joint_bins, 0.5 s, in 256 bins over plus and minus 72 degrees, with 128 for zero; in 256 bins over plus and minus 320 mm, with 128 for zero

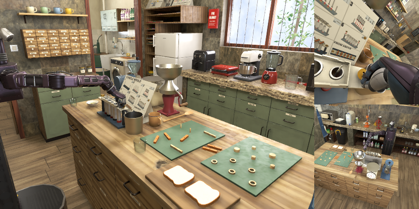R joints 94 55 -104 64 70 -53 48, 616 -432 1053, 1 0 -100, 87 -49 1, 0, tips 7 30 105, 16 30 98, 5 40 104, -8 34 51, -18 33 46. Torso joints 750. Base. Camera 6 -1658 1537, 56 76 -33, 80 -59 -1

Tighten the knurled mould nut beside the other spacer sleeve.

128 130 128 130 127 128 129 0 127 127 128 128 128 128 128 128 129 128 128 128 128 128 128 128 128 128 128
